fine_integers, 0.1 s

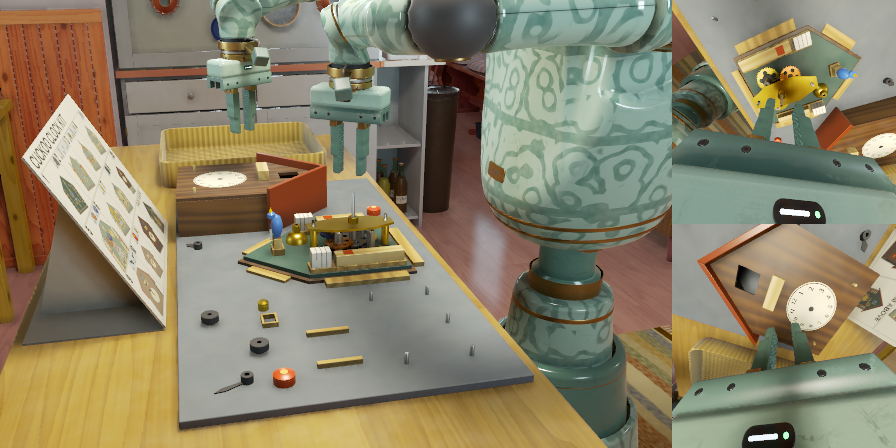R 539 -250 175, 0 0 -100, 83 56 0, 21. L 400 17 165, 1 0 -100, 83 -56 1, 26. Base. Camera 641 1027 475, -20 -91 -36, -98 21 -1
53887,-24982,17458,14661,27775,30,2137,40047,1672,16504,27672,14758,121,2559,0,0,0

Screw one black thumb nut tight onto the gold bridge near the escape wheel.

53912,-24915,17463,14658,27774,18,2137,42477,5098,17274,26461,16952,-10,2705,-7,8,3
